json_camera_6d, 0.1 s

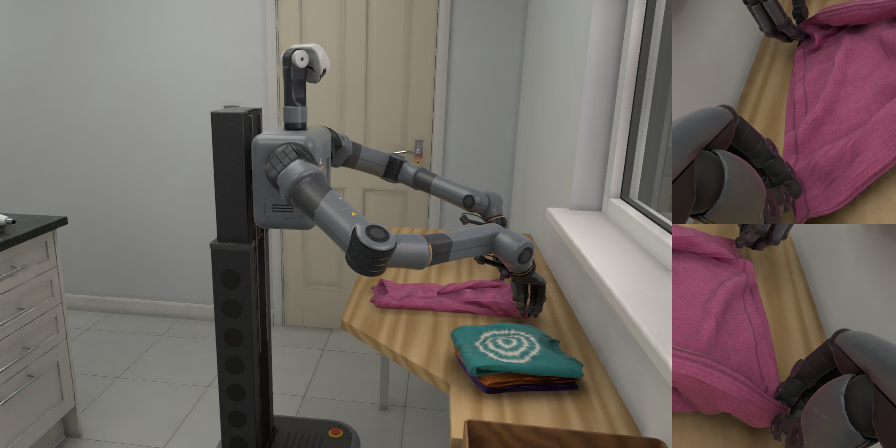R 472 220 1444, 4 97 26, 67 -21 71, 0, tips 17 47 119, 25 59 124, 6 57 124, -13 54 121. L 494 149 1696, 3 96 26, -39 -23 89, 0, tips 16 -52 118, 24 -55 124, 6 -53 123, -13 -50 121. Base. Camera 614, 0 -97 -26
{"right": {"position": [0.472, 0.220, 1.444], "rotation": [-0.745, -0.144, 0.651, 0.666, -0.215, 0.715], "gripper": 0.000, "thumb": [0.017, 0.047, 0.119], "index": [0.025, 0.059, 0.124], "middle": [0.006, 0.057, 0.124], "ring": [-0.013, 0.054, 0.121]}, "left": {"position": [0.494, 0.149, 1.696], "rotation": [-0.921, 0.126, -0.367, -0.388, -0.231, 0.892], "gripper": 0.000, "thumb": [0.016, -0.052, 0.118], "index": [0.024, -0.055, 0.124], "middle": [0.006, -0.053, 0.123], "ring": [-0.013, -0.050, 0.121]}, "base": [0.000, 0.000, 0.000]}

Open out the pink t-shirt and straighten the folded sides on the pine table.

{"right": {"position": [0.474, 0.212, 1.440], "rotation": [-0.755, -0.128, 0.643, 0.654, -0.210, 0.727], "gripper": 0.000, "thumb": [0.022, 0.073, 0.104], "index": [0.023, 0.037, 0.114], "middle": [0.006, 0.046, 0.119], "ring": [-0.013, 0.053, 0.121]}, "left": {"position": [0.499, 0.141, 1.693], "rotation": [-0.926, 0.135, -0.351, -0.375, -0.240, 0.896], "gripper": 0.000, "thumb": [0.022, -0.074, 0.105], "index": [0.022, -0.034, 0.114], "middle": [0.006, -0.045, 0.119], "ring": [-0.013, -0.051, 0.121]}, "base": [0.000, 0.000, 0.000]}
